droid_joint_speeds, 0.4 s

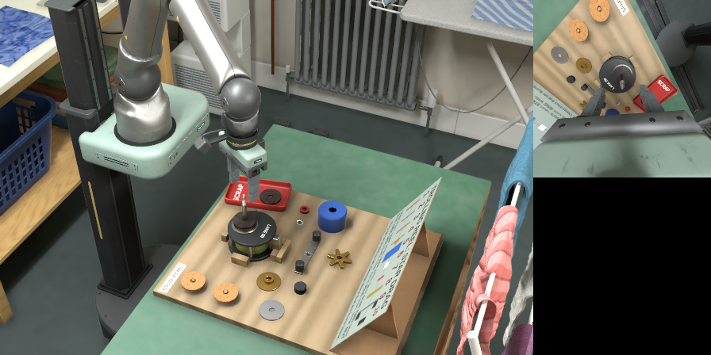R joints 23 19 -10 99 4 62 -93, 464 -257 187, 0 0 -100, -86 52 0, 63. Torso joints 527. Camera 992 -1269 1190, -32 69 -65, 91 42 -1

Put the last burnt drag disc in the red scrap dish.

[0.02, 0.14, 0.02, 0.17, 0.03, -0.31, -0.02, 0.43, 0.000]
